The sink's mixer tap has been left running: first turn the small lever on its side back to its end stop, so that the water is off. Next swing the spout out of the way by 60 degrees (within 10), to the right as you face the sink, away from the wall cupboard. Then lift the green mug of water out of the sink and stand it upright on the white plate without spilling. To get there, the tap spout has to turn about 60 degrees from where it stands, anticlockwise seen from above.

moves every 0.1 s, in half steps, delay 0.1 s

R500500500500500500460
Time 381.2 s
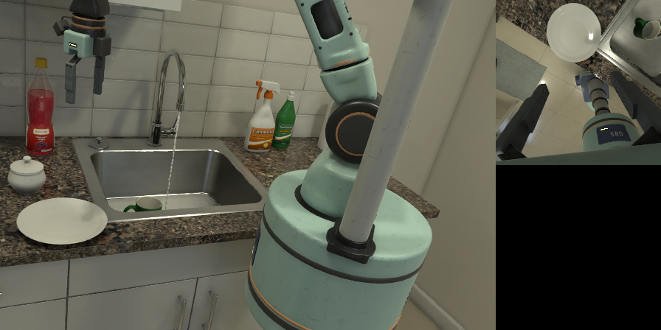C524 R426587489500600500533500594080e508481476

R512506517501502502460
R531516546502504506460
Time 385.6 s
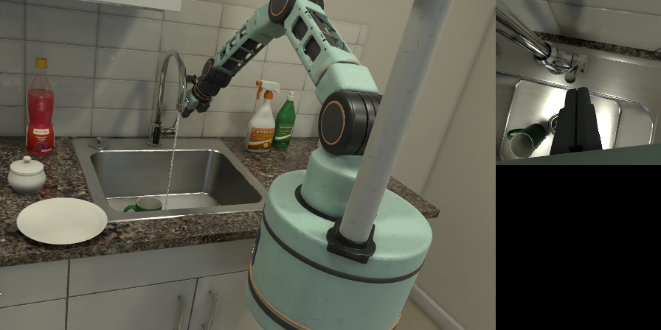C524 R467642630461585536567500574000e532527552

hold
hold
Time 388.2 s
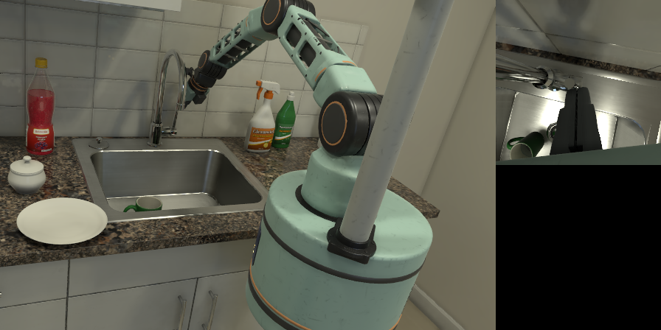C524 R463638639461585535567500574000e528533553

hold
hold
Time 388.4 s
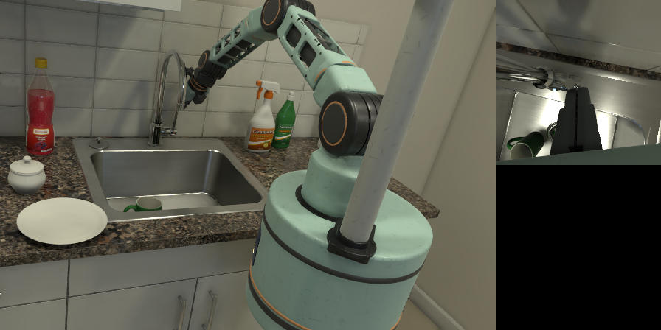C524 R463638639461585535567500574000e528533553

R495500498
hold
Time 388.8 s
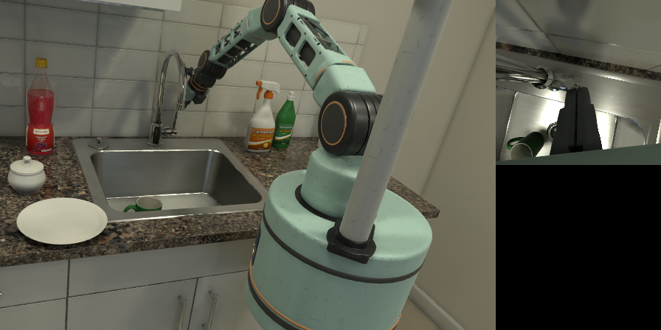C524 R463638639461585536567500574000e528533552

R519478457504500505500
R542464432507502508500
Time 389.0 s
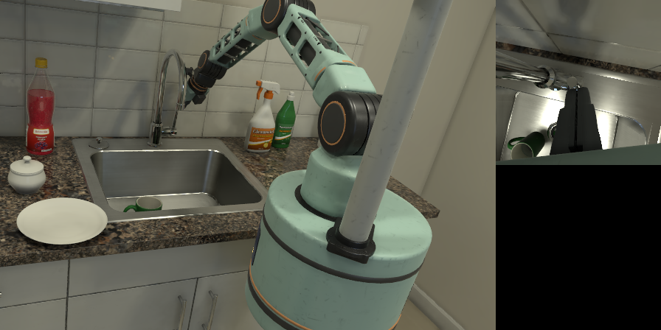C524 R463638637461585536567500574000e529532552

R557452414510502509500
R563446403510502509500
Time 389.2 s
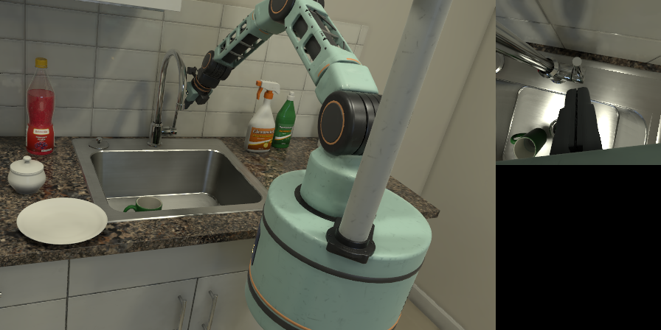C524 R468634630458582539568500573000e536521550

R562442400508504510540
R558436399510506511540
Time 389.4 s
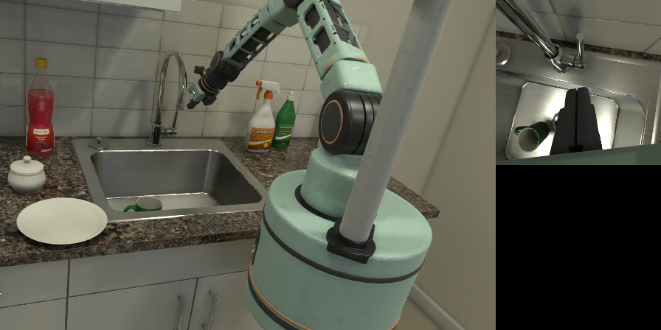C524 R472630624457580541568500573000e539517549

R553432398510510511540
R547426399510514511540
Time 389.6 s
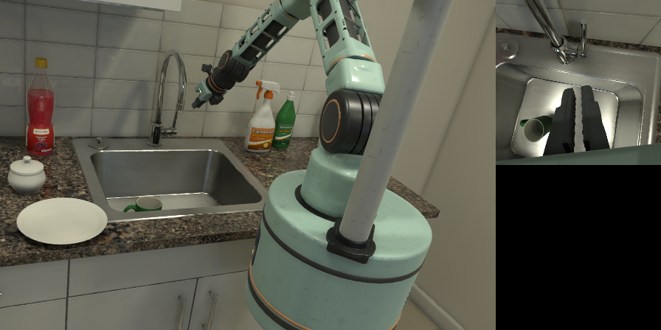C524 R477625615455578544570500572018e546509546

R542422398510516509522
R539420399510518509500
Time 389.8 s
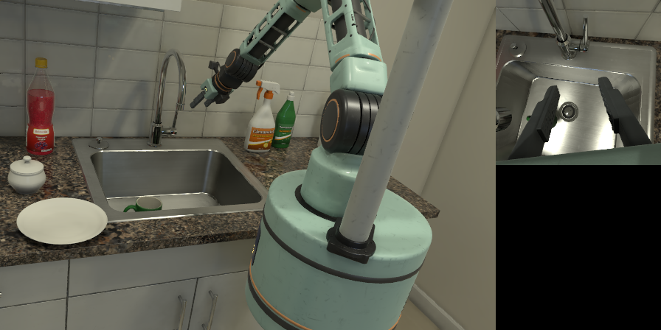C524 R481619607455575548573500569051e551501541

R533418401512520509500
R517420405512522511500
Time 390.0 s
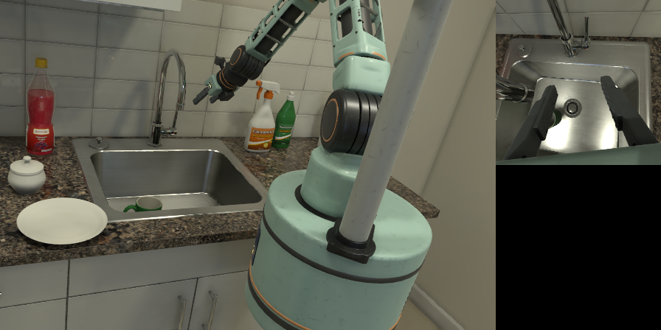C524 R485611597456571554577500563053e554490530

R496426410512526509500
R461444427509528507500e440454419
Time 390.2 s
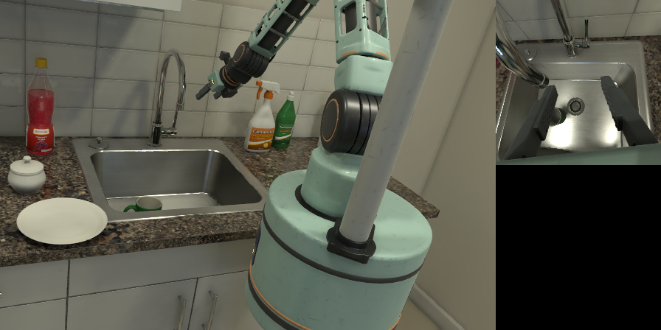C524 R485604589457568560581500558053e552484522

R434464451508528506500e420478441
R419490486505524502500e418506478
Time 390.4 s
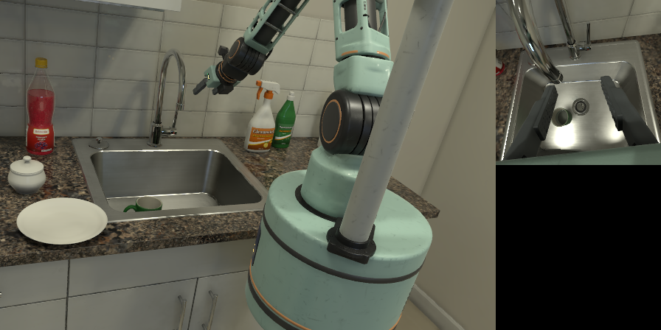C524 R482601585460566563585500553053e549482519

R421508517504518501500
R438522541503512501500
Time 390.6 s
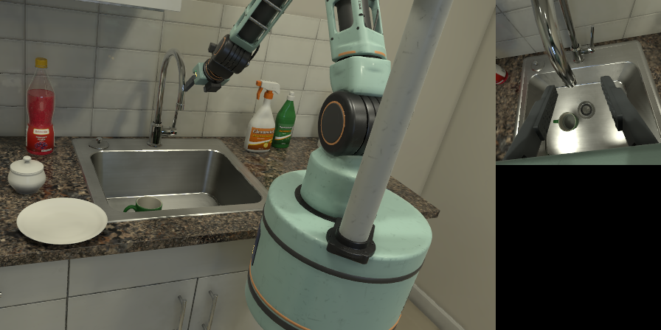C524 R475600584464565567588500547053e542481516

R455528552
R470528553
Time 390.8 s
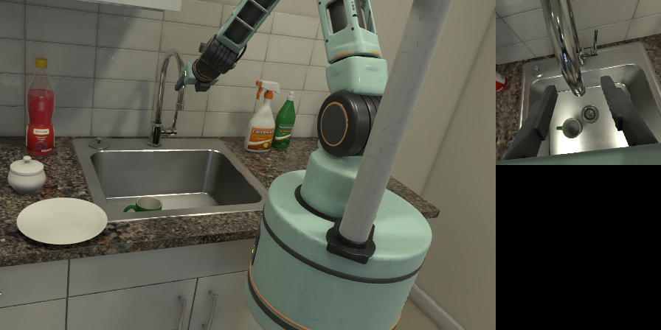C524 R469603588467564569590500544053e535486519

R476524547
R485516531
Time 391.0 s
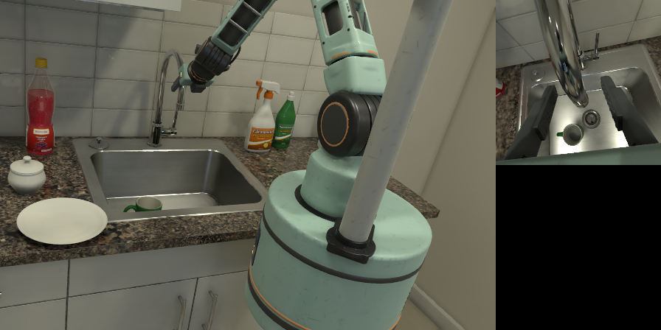C524 R467605592467564569590500543053e534488521

hold
hold
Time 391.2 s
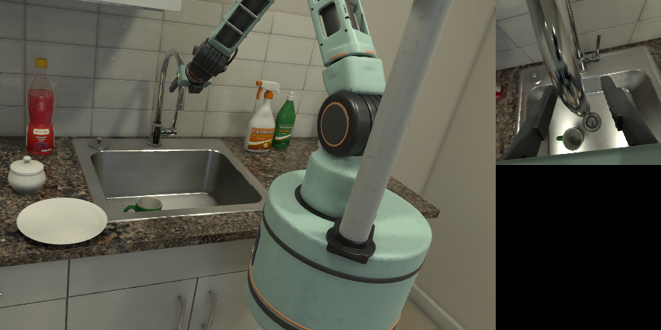C524 R466606595467564569590500543053e532490523

R500498500500500500460
R500498500500500500460
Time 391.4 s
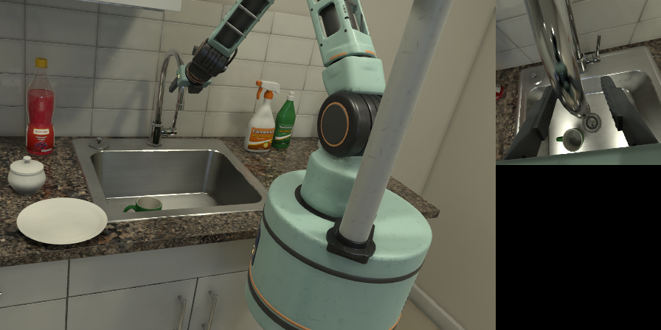C524 R466606595467564569590500543053e532490524

R500498500500500500460
hold
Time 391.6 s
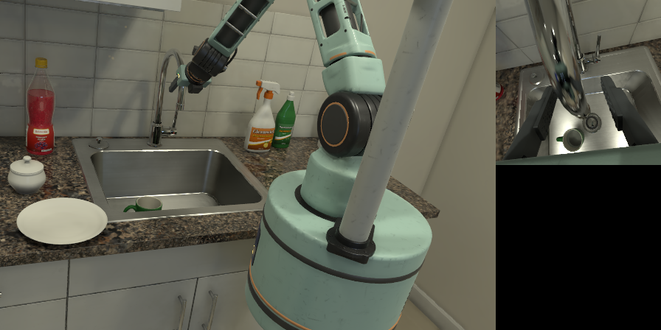C524 R466606595467564569590500543053e532490523

R502500499500500500460
R500500500500500500472
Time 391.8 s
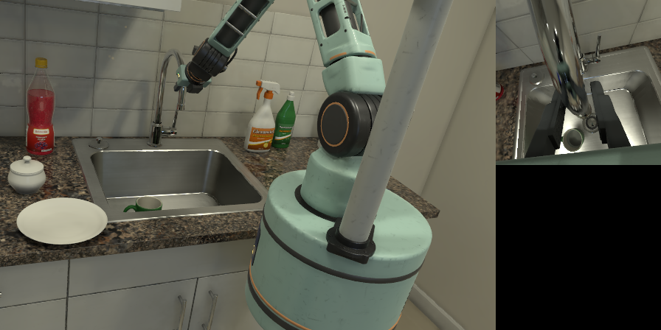C524 R466606595467564569590500543023e532490523

hold
hold
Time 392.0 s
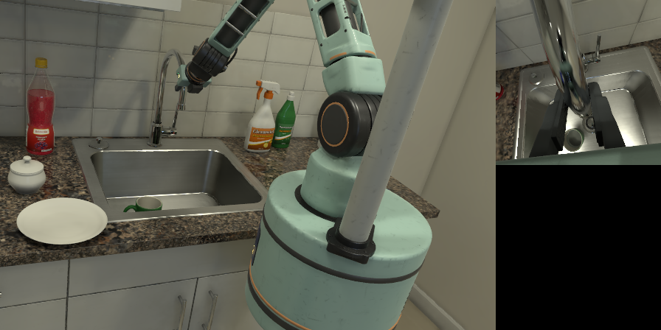C524 R466606595467564569590500543023e532490523

hold
R508500504500494500500
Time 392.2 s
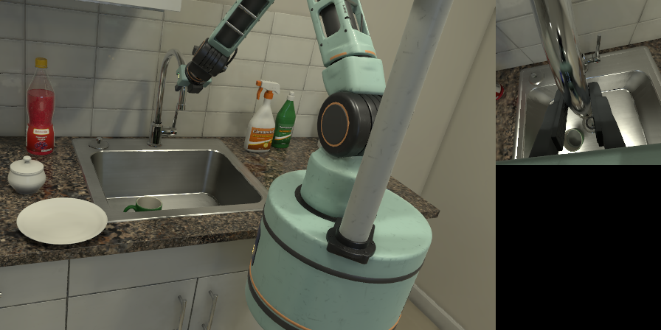C524 R466606595467564569590500543023e532490523

R518500509500486500500
R532500518500474500500
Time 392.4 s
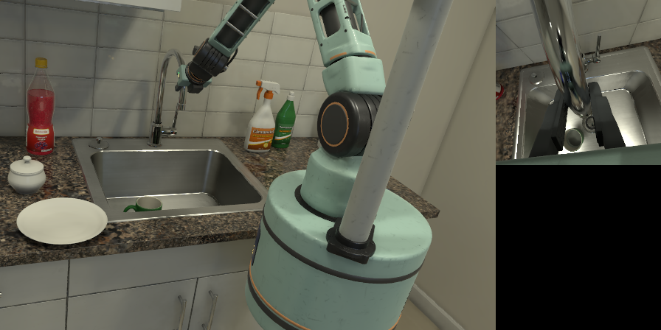C524 R466606595466564569589500545023e532490524

R543500527500464500500
R551500535498458501500
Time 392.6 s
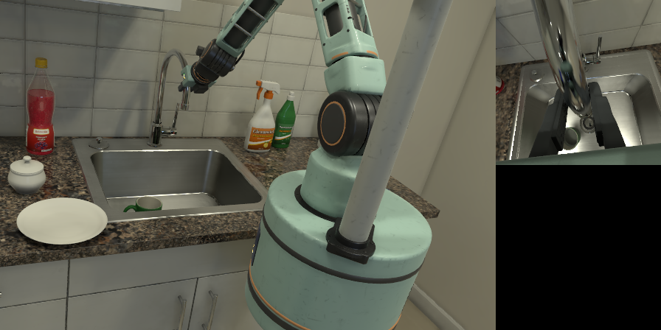C524 R470606597458564564584500554023e541490527

R553500543498454501500
R553500547500452500500
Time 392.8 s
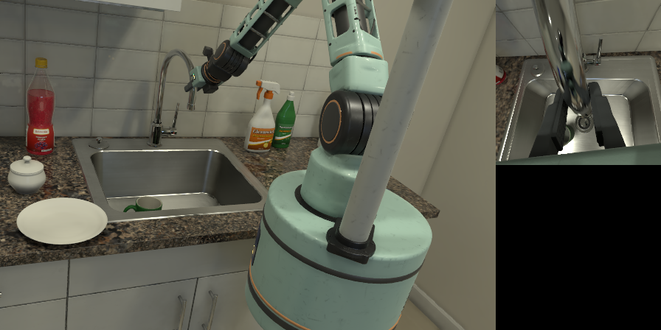C524 R473606599452564560578500562023e545491530

R550500552500452500500
R547500555500452500500
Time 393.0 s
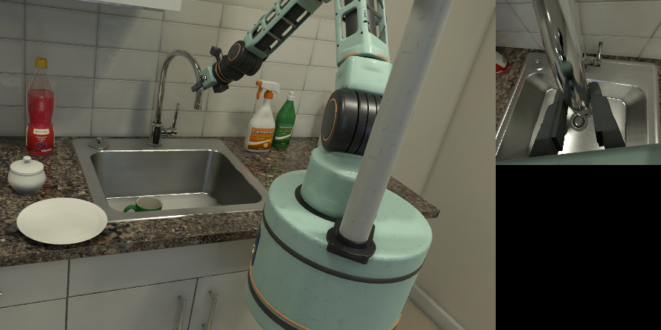C524 R477606603445565553569500573023e557494535

R541500557500452500500
R539500563501454502500
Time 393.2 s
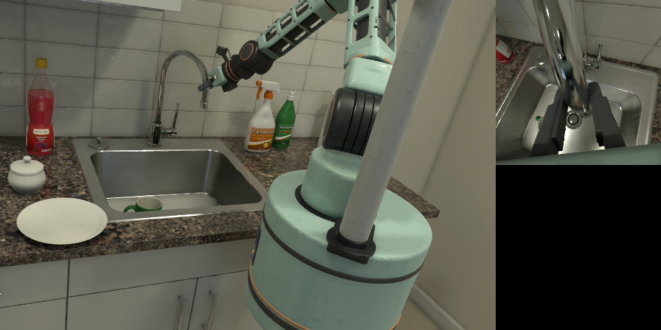C524 R480606607438565544558500582023e571500540

R536500566501454502500
R530500568501454502500e608648549
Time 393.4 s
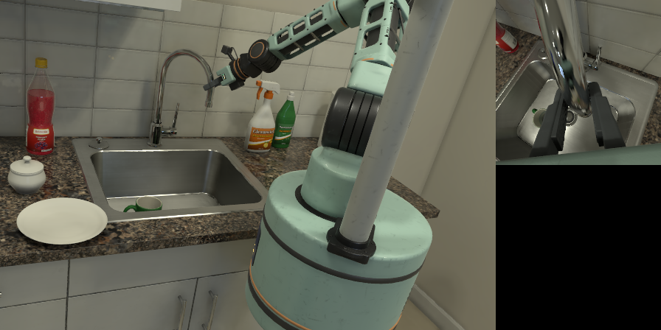C524 R483606611432565535546500589023e584509545

R526500567501454502500
R520500563501458502500
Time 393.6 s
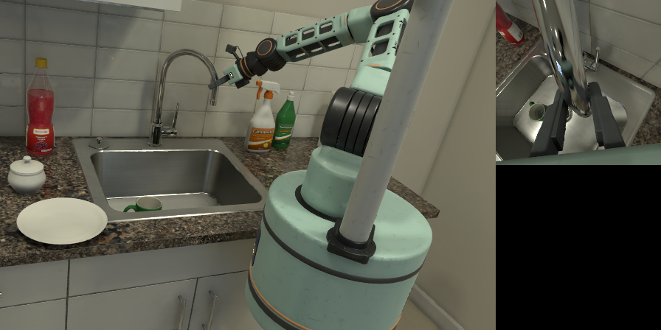C524 R486606617428565525533500594023e594521550

R515500554501464502500
R511500543500472500500
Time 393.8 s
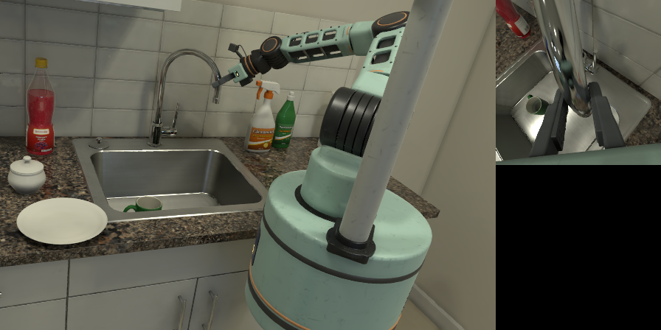C524 R487606622425565516521500598023e599532553

R509500531500480500521
hold
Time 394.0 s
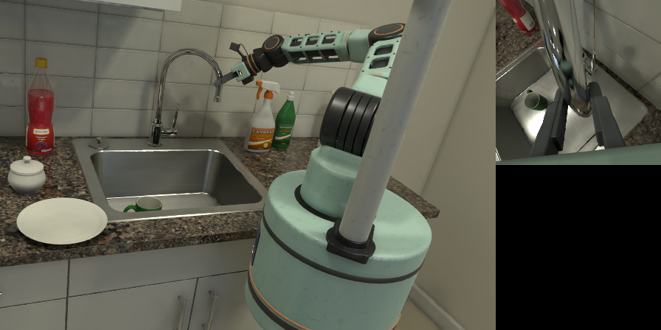C524 R488606626424565509512500599023e598541556

hold
R501498502
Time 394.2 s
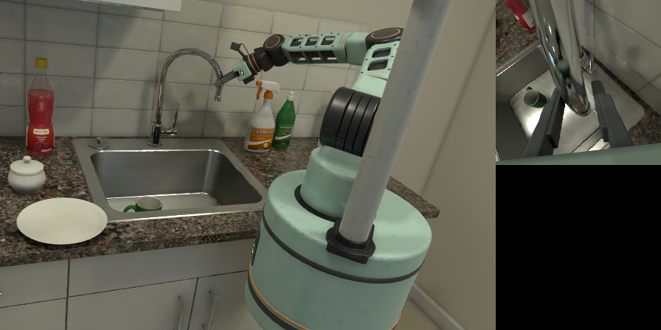C524 R489606627424565508510500599044e598543556

hold
hold
